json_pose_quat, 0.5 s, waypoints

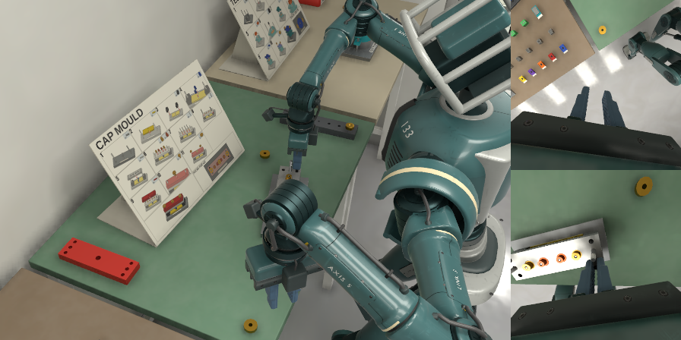R 381 -56 94, 0 0 -100, 25 -97 0, 7. L 220 479 301, 0 0 -100, -72 -70 0, 24. Base. Camera 61 967 1046, 29 -68 -68, -92 -40 1
{"right": {"position": [0.381, -0.056, 0.094], "rotation": [0.001, 0.992, 0.124, 0.002], "gripper": 0.007}, "left": {"position": [0.220, 0.479, 0.301], "rotation": [0.001, 0.921, -0.389, 0.001], "gripper": 0.024}, "base": [0.000, 0.000, 0.000]}

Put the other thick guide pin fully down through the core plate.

{"right": {"position": [0.381, -0.056, 0.080], "rotation": [0.000, 0.992, 0.124, 0.003], "gripper": 0.000}}
